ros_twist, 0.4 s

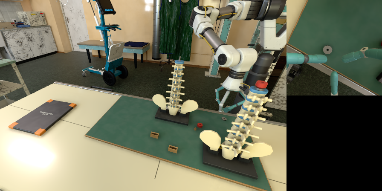R 546 -292 789, -1 0 -100, 6 -100 0, 33, tips 0 -22 167, 20 11 167, -20 12 167. Base. Camera 1246 -485 1253, -80 -30 -52, -34 94 -1

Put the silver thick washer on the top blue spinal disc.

twist: {linear: {x: -0.007, y: 0.023, z: -0.031}, angular: {x: 0.00, y: -0.01, z: 0.08}}
gripper: {position: 0.034}
thumb: {thumb_x: 0.000, thumb_y: -0.005, thumb_z: 0.004}
index: {index_x: 0.004, index_y: 0.000, index_z: 0.004}
middle: {middle_x: -0.001, middle_y: 0.000, middle_z: 0.004}
cmd_vel: {linear: {x: 0.000, y: 0.000}, angular: {z: 0.000}}
